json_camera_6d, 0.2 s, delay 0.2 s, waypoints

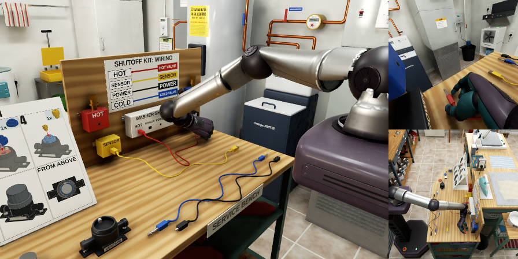R 39 9 1176, 5 40 92, 100 4 -7, 15, tips 14 25 125, 15 69 126, 6 43 74, -10 40 66, -21 39 60. Base. Camera 467, 2 -93 -37
{"arm": {"position": [0.039, 0.009, 1.176], "rotation": [0.069, -0.915, 0.396, 0.996, 0.044, -0.071], "gripper": 0.015, "thumb": [0.014, 0.025, 0.125], "index": [0.015, 0.069, 0.126], "middle": [0.006, 0.043, 0.074], "ring": [-0.010, 0.040, 0.066], "little": [-0.021, 0.039, 0.060]}, "base": [0.000, 0.000, 0.000]}

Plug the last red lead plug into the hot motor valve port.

{"arm": {"position": [0.039, 0.017, 1.181], "rotation": [0.080, -0.918, 0.389, 0.996, 0.055, -0.075], "gripper": 0.000, "thumb": [0.016, 0.035, 0.125], "index": [0.016, 0.057, 0.126], "middle": [0.006, 0.043, 0.074], "ring": [-0.010, 0.040, 0.064], "little": [-0.021, 0.039, 0.060]}, "base": [0.000, -0.001, 0.000]}
